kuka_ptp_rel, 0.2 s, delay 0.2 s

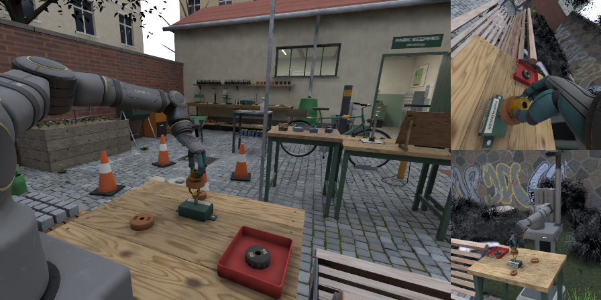R joints 133 -73 108 68 32 88 104, 525 6 139, 1 1 -100, -46 -89 -2, 22, tips 14 22 104, 19 56 105, 4 57 105. Torso joints 580. Base. Camera 0 -298 361, 90 36 -25, 38 -92 2

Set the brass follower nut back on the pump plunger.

PTP_REL {A1 7.03, A2 1.27, A3 10.15, A4 -6.40, A5 -1.98, A6 3.48, A7 14.35}
GRIP(7.8)
